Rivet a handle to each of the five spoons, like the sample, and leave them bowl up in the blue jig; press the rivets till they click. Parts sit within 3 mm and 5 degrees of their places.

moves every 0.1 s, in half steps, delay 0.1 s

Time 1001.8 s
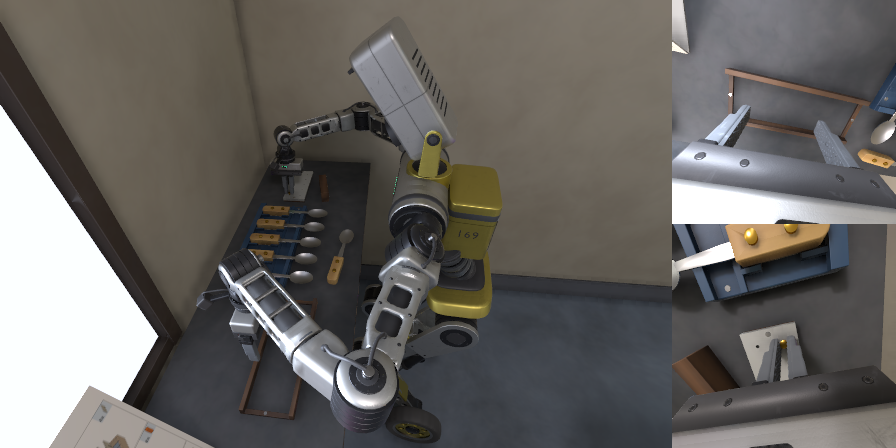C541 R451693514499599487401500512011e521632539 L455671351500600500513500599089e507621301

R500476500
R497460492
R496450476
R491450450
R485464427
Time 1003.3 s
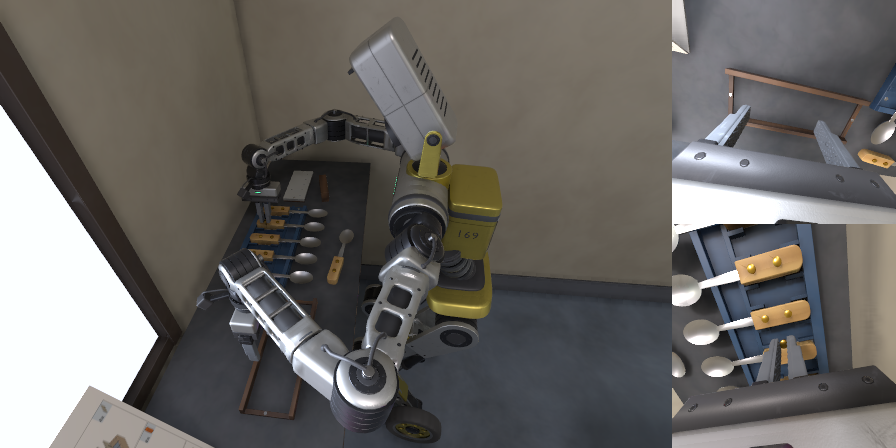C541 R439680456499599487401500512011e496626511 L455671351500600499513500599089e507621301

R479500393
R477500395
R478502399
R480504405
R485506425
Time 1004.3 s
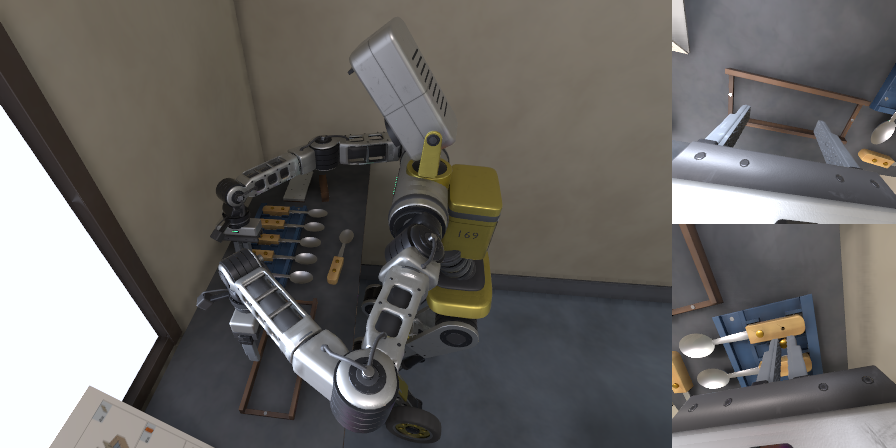C541 R431682418499599487401500512011e488627470 L455671351500600500513500599089e507621301

R500500500
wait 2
R499504492
R499506484
R499510482
R499514486
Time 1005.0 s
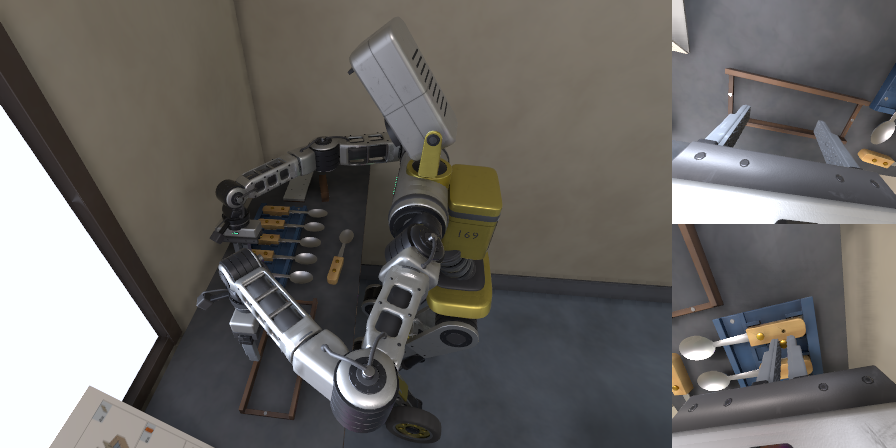C541 R431683417499599487401500512011e488627469 L455671351500600500513500599089e507621301

R497518492
R498520496
R500518500
R500516500500500500517
R500510500
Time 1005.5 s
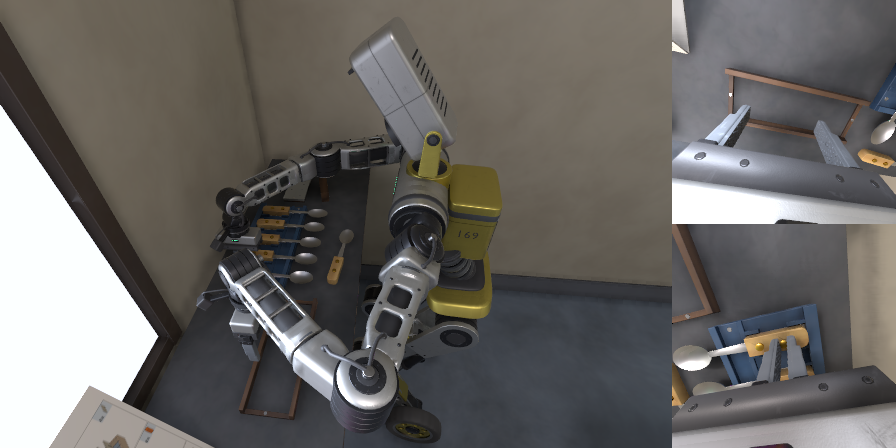C541 R431687415499599487401500512011e489630465 L455672351500600500513500599089e507622301

hold
hold
hold
R502492500
R504484500502500500500
R514484499508500499500
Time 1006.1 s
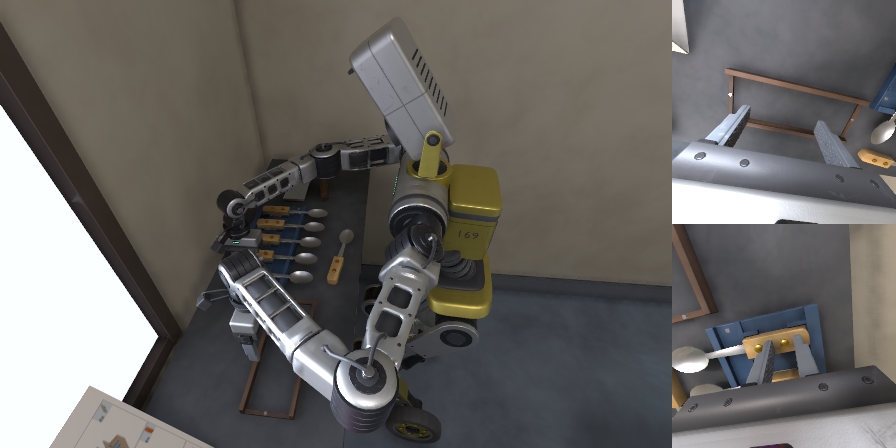C541 R431688415499599487401500512028e489630466 L455672351500600500513500599089e507621301

R524494498514500499500
R522508499512500499500
R512518499508500499500
R504524500
R502526500
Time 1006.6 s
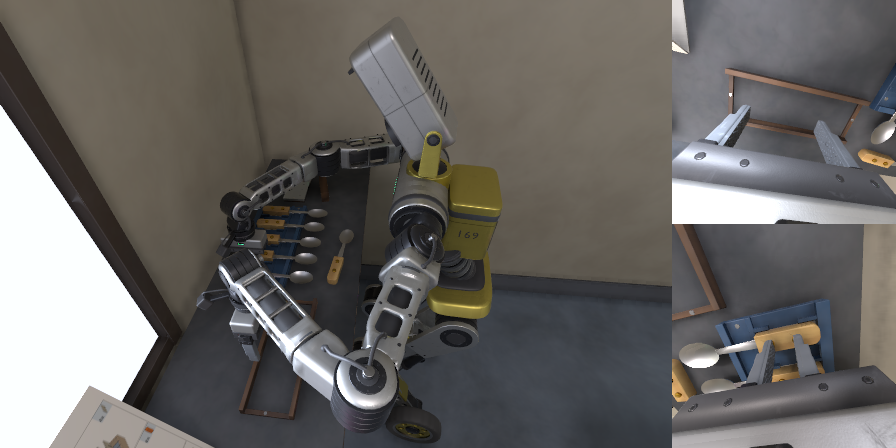C541 R435688414499600495401500512027e489629465 L455671351500600500513500599089e507621301

R502534500500500498500
R502538500
R500526500
R502508500
R504480502500496500500
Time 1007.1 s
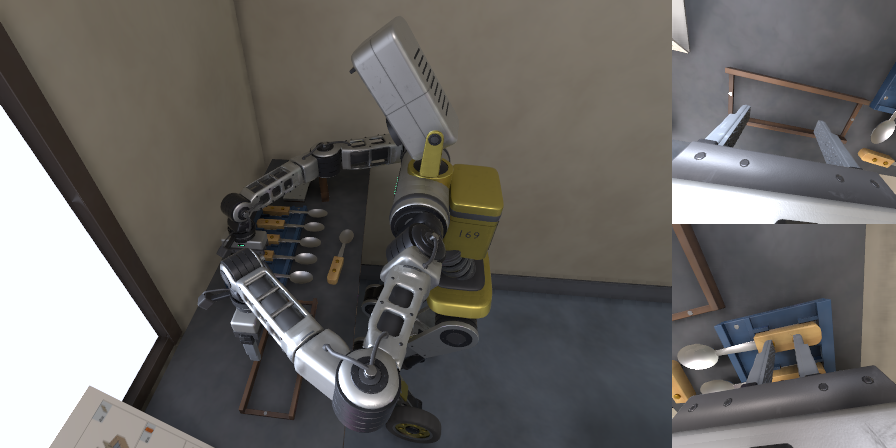C541 R435688414499600496401500512027e489629464 L456671351500600500513500599089e507621301

R508450507500490500511
R521428521500476500500
R536428534500458500514
R549442549502442502500
R558452556502432502514
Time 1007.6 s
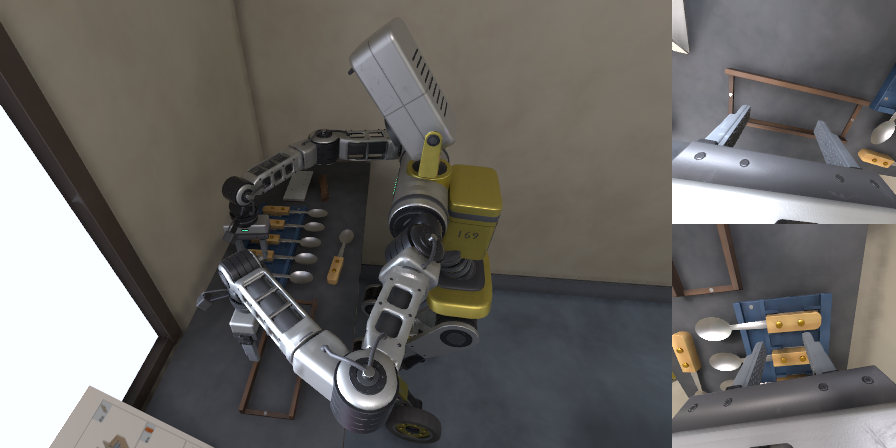C541 R439676418500600496400499495052e488622474 L455671351500600500513500599089e507622301

R562460558502428502500
R562462558502428500514
R564464558504428500500
R564464558504426500514
R564464560502426500500
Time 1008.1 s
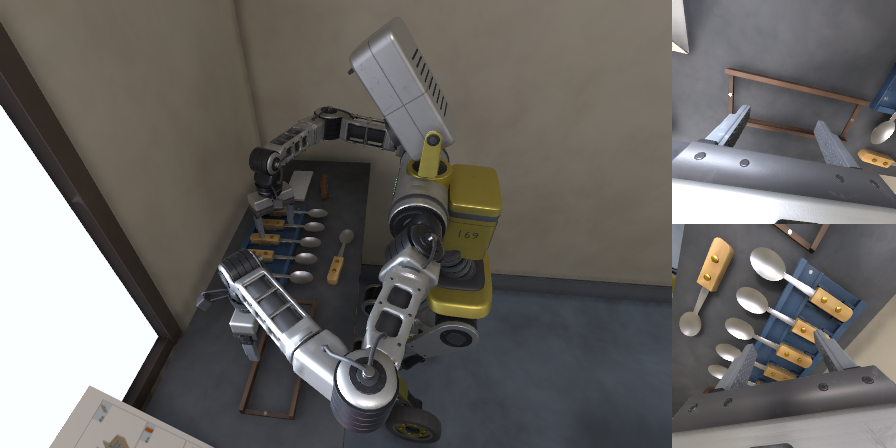C541 R455665433499600498423498436080e491616497 L455671351500600500513500599089e507622301

R562464560502428498512
R558466554502432498500
R551470547502440498504
R536480536502456498500
R523488523502472500500
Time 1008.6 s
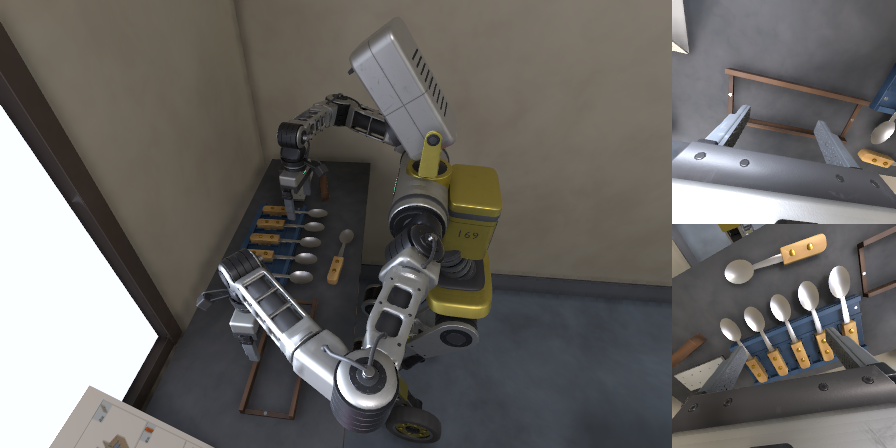C541 R471656448500600499475499403110e499614514 L455671351500600500513500599089e507622301

R511494509
hold
hold
hold
hold
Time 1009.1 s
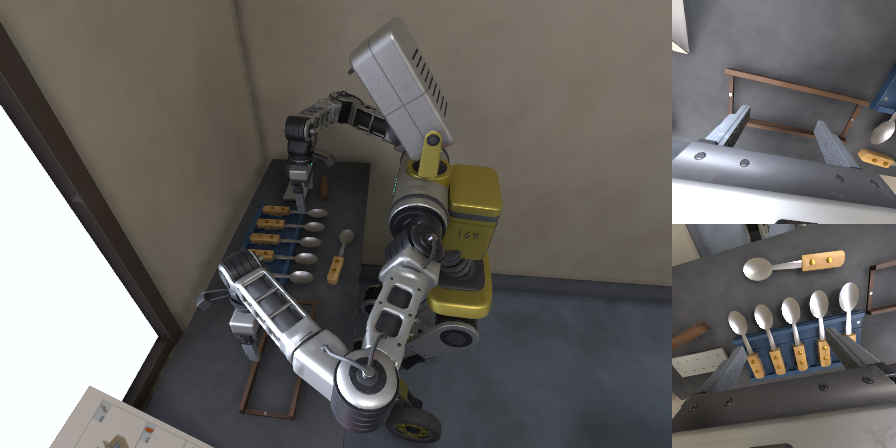C541 R474654451500600500488500401110e500614517 L455671351500600500513500599089e507622301

hold
hold
hold
hold
hold
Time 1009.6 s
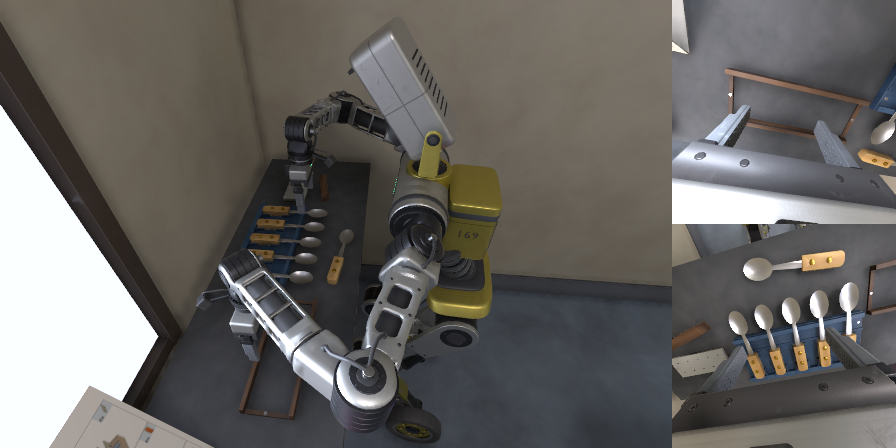C541 R474654451500600500487500401110e500613517 L455671351500600500513500599089e507621301

done
